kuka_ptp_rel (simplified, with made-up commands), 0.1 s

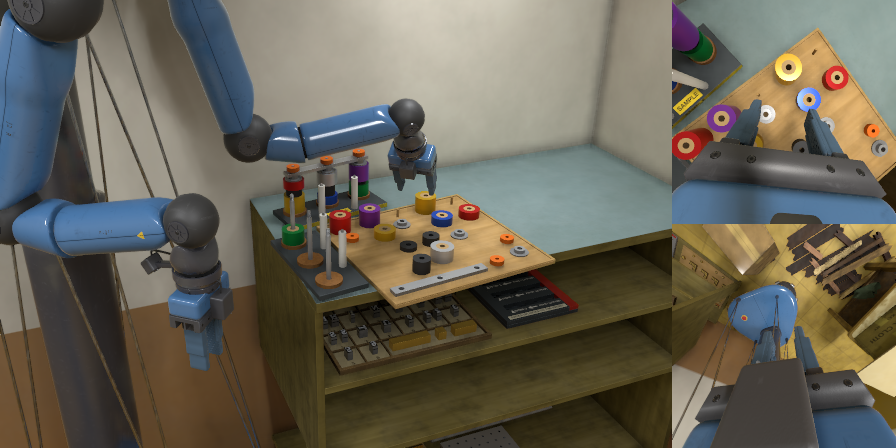R joints 9 -31 135 0 -104 0, 239 -239 124, 0 0 -100, -15 -99 0, 30. L joints 19 8 93 -25 -87 -121, 480 456 112, 8 48 -88, 99 -17 -1, 61. Torso joints 834. Base. Camera 623 -1095 808, -19 87 -46, 98 20 -1

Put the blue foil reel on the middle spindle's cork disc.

L: PTP_REL {A1 0.42, A2 2.63, A3 -5.01, A4 -0.03, A5 2.41, A6 0.44}
